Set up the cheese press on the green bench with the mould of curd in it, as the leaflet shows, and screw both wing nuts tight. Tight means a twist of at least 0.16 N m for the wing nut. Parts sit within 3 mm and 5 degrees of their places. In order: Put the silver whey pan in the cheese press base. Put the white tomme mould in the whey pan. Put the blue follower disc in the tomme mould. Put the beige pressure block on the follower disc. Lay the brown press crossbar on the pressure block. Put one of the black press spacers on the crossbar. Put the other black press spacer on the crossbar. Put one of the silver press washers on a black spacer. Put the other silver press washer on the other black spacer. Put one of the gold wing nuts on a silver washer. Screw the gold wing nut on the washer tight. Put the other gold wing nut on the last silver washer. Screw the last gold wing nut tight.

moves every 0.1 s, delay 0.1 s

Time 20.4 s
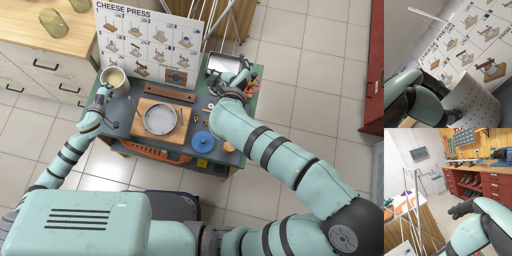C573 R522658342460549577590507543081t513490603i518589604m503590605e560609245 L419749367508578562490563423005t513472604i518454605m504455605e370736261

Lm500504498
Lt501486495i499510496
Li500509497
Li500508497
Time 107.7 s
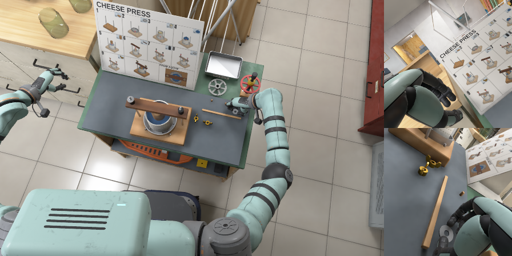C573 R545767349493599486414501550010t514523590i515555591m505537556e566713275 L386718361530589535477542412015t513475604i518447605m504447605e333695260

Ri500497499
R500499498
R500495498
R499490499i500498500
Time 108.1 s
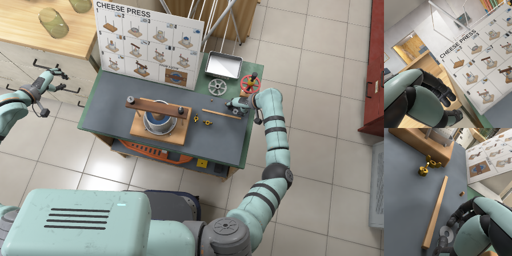C573 R545767349493599486414502550010t514523591i515554591m505537555e566713274 L386718361530589535477542412015t513475604i518447605m504447605e333695260

R497483498500502500500m500500501
R493476497500504500500
R487472494500505501500
R482471493499506501500t500503499m500500501
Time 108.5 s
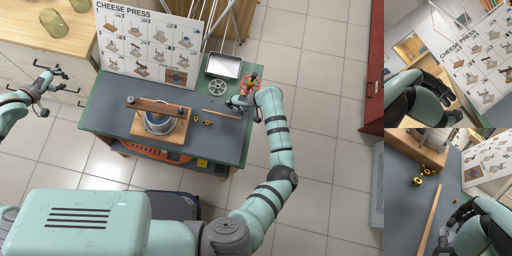C573 R541758348493599486416502555009t515524591i515554592m505537556e570711271 L386718361530589535477542412015t513475604i518447605m504447605e333695260

R480471493499506501500
R479472492499506502500
R479473492499506502500e504497497
R479474492499505501500
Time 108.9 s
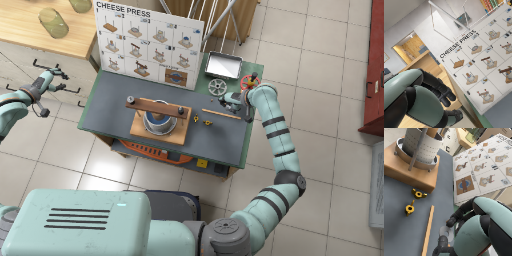C573 R532746345490599486422501562009t514524590i515554592m505537557e574709269 L386718361530589535477542412015t513475604i518447605m504447605e333695260

R478474492499505501500
R477473491500506501500
R478473491500506501500
R478474492499506502500
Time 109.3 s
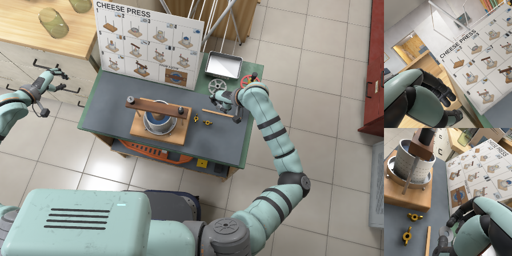C573 R521733342488598486428501570009t514524590i515554592m505537557e576705269 L386718361530589535477542412015t513475604i518447605m504447605e333695260

R478473492499506502500
R479473492499506501500
R479472492499505501500
R479471492499505501500
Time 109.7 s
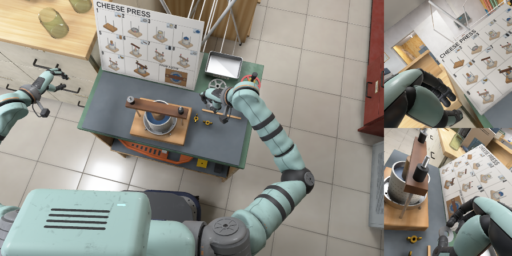C573 R511721339486598486435501576009t514524590i515554592m505537557e577700273 L386718361530589535477542412015t513475604i518447605m504447605e333695260

R479473492499506501500
R478474492500506501500e494491513
R476477491500506501500
R474481490499506501500
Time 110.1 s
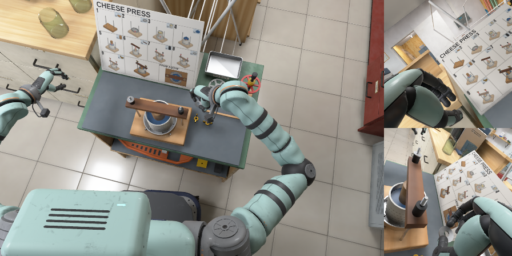C573 R502712336484598487442501581009t514524590i515554592m505537557e575694278 L386718361530589535477542412015t513475604i518447605m504447605e333695260

R475486491499505501500
R478490492500504501500
R483494493500503501500
R488497494
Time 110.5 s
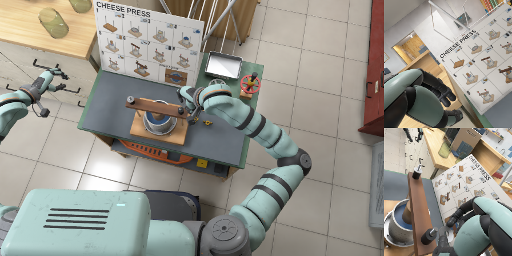C573 R492708333482598488447501585009t514524590i515554592m505537557e572691283 L386718361530589535477542412015t513475604i518447605m504447605e333695260

R494501496500501501500
R498504498
R500503499
hold
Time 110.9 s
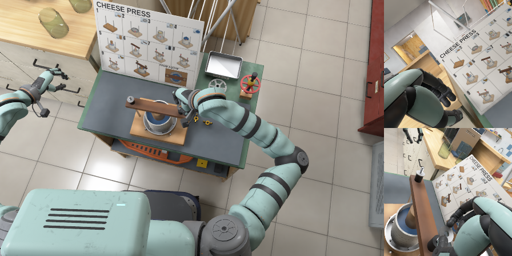C573 R490709333481597488448501585009t514524590i515554592m505537557e571693284 L386718361530589535477542412015t513475604i518447605m504447605e333695260

R501499499
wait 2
R501499499
R501500499
R501501499
R501502499
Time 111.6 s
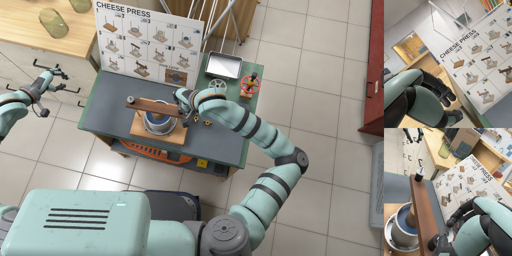C573 R490710333481597488448501585009t514524590i515554592m505537557e571693284 L386718361530589535477542412015t513475604i518447605m504447605e333695260

R501503499
R500502499
R500502499
R501501499
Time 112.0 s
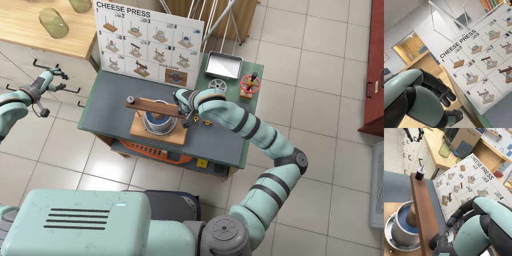C573 R490712333481597488448501585009t514524590i515554592m505537557e571694283 L386718361530589535477542412015t513475604i518447605m504447605e333695260

hold
R501499498
hold
hold
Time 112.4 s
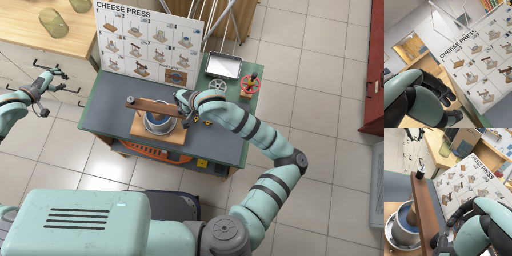C573 R490712333481597488448501585009t514524590i515554592m505537557e571694283 L386718361530589535477542412015t513475604i518447605m504447605e333695260

R500502499
R500506499
R501507499
R501506499
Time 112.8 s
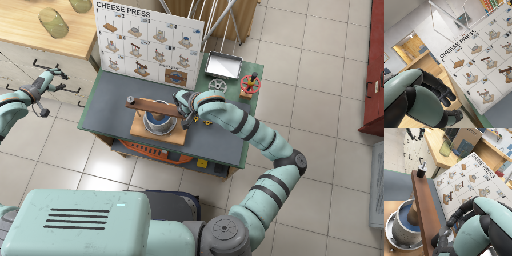C573 R490715333481597488448501585009t514524590i515554592m505537557e571696282 L386718361530589535477542412015t513475604i518447605m504447605e333695260

R501503499
hold
hold
Rt499502499i500497499
Rt500500502i500501504m500500501
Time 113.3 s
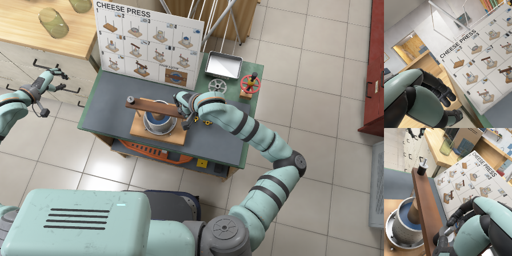C573 R490716333481597488448501585009t514524590i515554592m505537557e571697282 L386718361530589535477542412015t513475604i518447605m504447605e333695260

Rt501491510i498512512m500500502
Rt499477514i497527513m500500504
Rt500469510i499531506m500500504
Rt500477504m500500504
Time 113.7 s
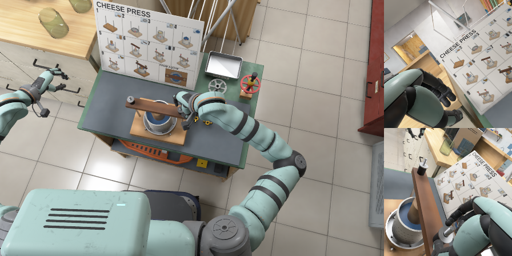C573 R490716333481597488448501585034t514509603i512575606m505536560e571697282 L386718361530589535477542412015t513475604i518447605m504447605e333695260

Rt499488499m500500502
Rt499494498
hold
hold
